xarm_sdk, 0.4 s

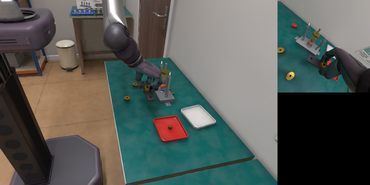R 481 -159 107, 0 0 -100, 100 1 0, 23, tips 15 28 124, 24 66 126, 6 66 125, -11 43 56, -22 42 51. Base. Camera 306 -677 485, 21 78 -59, 97 -23 5
arm.set_servo_cartesian([480.6, -159.0, 106.5, -179.9, 0.0, 90.4])
arm.set_gripper_position(205)
arm.move_thumb(14.9, 27.9, 124.2)
arm.move_index(24.0, 65.8, 125.6)
arm.move_middle(6.2, 66.2, 125.4)
arm.move_ring(-10.6, 43.3, 55.6)
arm.move_little(-22.1, 42.2, 51.1)
base.move(0.0, 0.0, 0.0)

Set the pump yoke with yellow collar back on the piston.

arm.set_servo_cartesian([530.0, -116.3, 175.5, -180.5, -0.2, 89.9])
arm.set_gripper_position(71)
arm.move_thumb(16.9, 43.9, 119.6)
arm.move_index(22.8, 57.1, 123.4)
arm.move_middle(5.5, 58.6, 122.3)
arm.move_ring(-10.3, 42.8, 55.7)
arm.move_little(-21.6, 41.8, 51.6)
base.move(0.0, 0.1, 0.0)
